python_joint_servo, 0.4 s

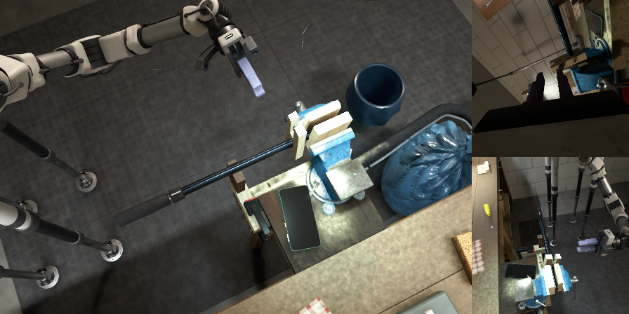R joints -44 42 57 98 -122 -64 -15, 753 -192 170, 0 -99 10, 22 -10 -97, 25. Torso joints 639. Camera 535 -547 955, 13 28 -95, 90 -43 0
arm.servo_j([-0.769, 0.736, 1.003, 1.715, -2.135, -1.115, -0.267])
arm.gripper.move(0.025)
torso.move(0.639)

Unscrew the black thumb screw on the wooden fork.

arm.servo_j([-0.670, 0.738, 0.964, 1.550, -2.195, -1.126, -0.120])
